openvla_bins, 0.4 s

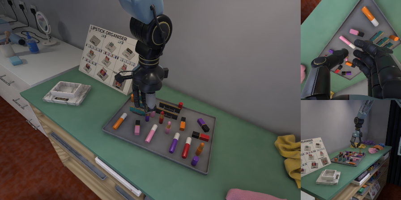R -15 20 594, -6 73 69, -26 -67 69, 12, tips 0 -19 176, 30 17 178, 0 16 178, -30 16 178. Camera 581, 8 -76 -65

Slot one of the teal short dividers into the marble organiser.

111 122 197 129 187 184 20 128 128 128 128 128 128 128 128 128 128 128 128
